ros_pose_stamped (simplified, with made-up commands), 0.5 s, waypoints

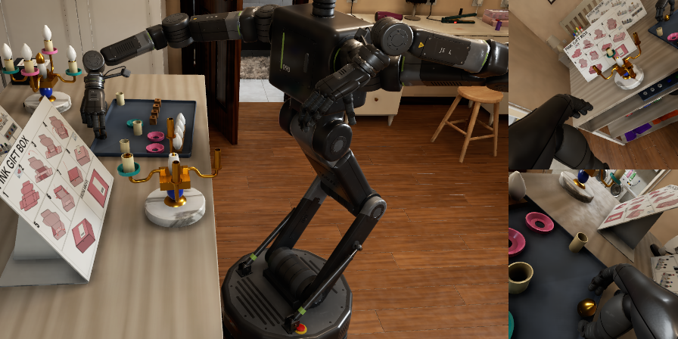R 542 -399 891, 0 0 -100, 40 92 0, 48, tips 15 15 125, 23 78 126, 6 78 125, -10 41 66, -22 40 59. L 236 340 1183, 1 0 -100, -94 34 -1, 96, tips 15 12 123, 21 -106 124, 4 -106 125, -13 -107 122, -28 -104 102. Base. Camera 923 1064 1652, -48 -70 -52, -84 54 5
right_pose: {position: {x: 0.5416, y: -0.3991, z: 0.8910}, orientation: {x: 0.204, y: 0.979, z: 0.001, w: 0.001}}
right_gripper: {position: 0.0481}
right_thumb: {thumb_x: 0.0147, thumb_y: 0.0153, thumb_z: 0.1245}
right_index: {index_x: 0.0232, index_y: 0.0782, index_z: 0.1259}
right_middle: {middle_x: 0.0064, middle_y: 0.0785, middle_z: 0.1252}
right_ring: {ring_x: -0.0098, ring_y: 0.0405, ring_z: 0.0658}
right_little: {little_x: -0.0218, little_y: 0.0396, little_z: 0.0591}
left_pose: {position: {x: 0.2364, y: 0.3400, z: 1.1834}, orientation: {x: -0.577, y: 0.817, z: -0.002, w: 0.002}}
left_gripper: {position: 0.0960}
left_thumb: {thumb_x: 0.0150, thumb_y: 0.0120, thumb_z: 0.1231}
left_index: {index_x: 0.0211, index_y: -0.1056, index_z: 0.1242}
left_middle: {middle_x: 0.0040, middle_y: -0.1062, middle_z: 0.1253}
left_ring: {ring_x: -0.0126, ring_y: -0.1069, ring_z: 0.1215}
left_little: {little_x: -0.0281, little_y: -0.1044, little_z: 0.1022}
base: {forward: 0.0000, left: 0.0000, turn_left: 0.000}

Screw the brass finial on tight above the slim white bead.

right_pose: {position: {x: 0.5413, y: -0.3995, z: 0.8809}, orientation: {x: 0.204, y: 0.979, z: -0.004, w: 0.000}}
right_gripper: {position: 0.0406}
right_thumb: {thumb_x: 0.0148, thumb_y: 0.0213, thumb_z: 0.1245}
right_index: {index_x: 0.0242, index_y: 0.0712, index_z: 0.1249}
right_middle: {middle_x: 0.0064, middle_y: 0.0735, middle_z: 0.1252}
right_ring: {ring_x: -0.0098, ring_y: 0.0405, ring_z: 0.0659}
right_little: {little_x: -0.0216, little_y: 0.0396, little_z: 0.0592}
left_pose: {position: {x: 0.2361, y: 0.3402, z: 1.1833}, orientation: {x: -0.577, y: 0.817, z: -0.002, w: 0.002}}
